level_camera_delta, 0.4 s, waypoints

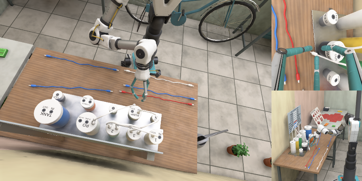R 136 805 289, 9 86 -50, -69 -31 -65, 30, tips 0 -21 200, 18 11 199, -18 10 200. Base. Camera 909, 12 92 38, 99 -13 0

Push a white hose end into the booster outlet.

R492507507515462511499i500499500m500500499 B500500500
